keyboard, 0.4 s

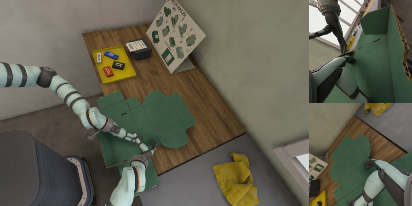R 50 657 227, -21 17 96, 68 73 2, 81, tips 12 -26 95, 18 105 93, 4 105 96. L -39 773 262, 26 95 15, -91 19 36, 81, tips 12 32 88, 18 -110 90, 3 -110 91. Base. Camera 1557, 12 85 51, 99 -14 0

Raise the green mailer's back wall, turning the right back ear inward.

R> d1 r5 s18 i1 q1 l6 L> thumb 1 -1 1
